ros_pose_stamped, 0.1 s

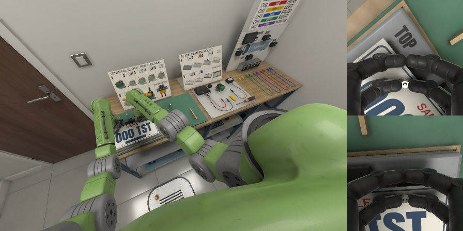R 604 -10 53, 8 0 -100, -4 -100 0, 0, tips 18 -8 130, 18 5 130, -18 11 129, -18 -12 130. L 596 184 53, 5 7 -100, 79 -61 0, 0, tips 18 8 130, 18 -6 130, -18 -11 130, -18 12 130. Base. Camera 99 -28 761, 52 -22 -82, -39 -92 0
right_pose: {position: {x: 0.6039, y: -0.0101, z: 0.0533}, orientation: {x: -0.999, y: 0.019, z: -0.039, w: 0.000}}
right_gripper: {position: 0.0000}
right_thumb: {thumb_x: 0.0183, thumb_y: -0.0081, thumb_z: 0.1302}
right_index: {index_x: 0.0184, index_y: 0.0055, index_z: 0.1302}
right_middle: {middle_x: -0.0184, middle_y: 0.0115, middle_z: 0.1295}
right_ring: {ring_x: -0.0184, ring_y: -0.0116, ring_z: 0.1295}
left_pose: {position: {x: 0.5960, y: 0.1840, z: 0.0535}, orientation: {x: -0.896, y: -0.442, z: -0.036, w: 0.020}}
left_gripper: {position: 0.0000}
left_thumb: {thumb_x: 0.0184, thumb_y: 0.0078, thumb_z: 0.1301}
left_index: {index_x: 0.0184, index_y: -0.0063, index_z: 0.1297}
left_middle: {middle_x: -0.0184, middle_y: -0.0111, middle_z: 0.1295}
left_ring: {ring_x: -0.0184, ring_y: 0.0118, ring_z: 0.1295}
base: {forward: 0.0000, left: 0.0000, turn_left: 0.000}

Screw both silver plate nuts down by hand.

right_pose: {position: {x: 0.6039, y: -0.0100, z: 0.0544}, orientation: {x: -0.999, y: 0.018, z: -0.040, w: 0.000}}
right_gripper: {position: 0.0137}
right_thumb: {thumb_x: 0.0183, thumb_y: -0.0161, thumb_z: 0.1312}
right_index: {index_x: 0.0184, index_y: 0.0165, index_z: 0.1302}
right_middle: {middle_x: -0.0184, middle_y: 0.0165, middle_z: 0.1305}
right_ring: {ring_x: -0.0184, ring_y: -0.0166, ring_z: 0.1305}
left_pose: {position: {x: 0.5963, y: 0.1846, z: 0.0542}, orientation: {x: -0.894, y: -0.445, z: -0.038, w: 0.020}}
left_gripper: {position: 0.0137}
left_thumb: {thumb_x: 0.0184, thumb_y: 0.0158, thumb_z: 0.1311}
left_index: {index_x: 0.0184, index_y: -0.0163, index_z: 0.1307}
left_middle: {middle_x: -0.0184, middle_y: -0.0161, middle_z: 0.1305}
left_ring: {ring_x: -0.0184, ring_y: 0.0158, ring_z: 0.1305}
base: {forward: 0.0001, left: 0.0000, turn_left: 0.000}
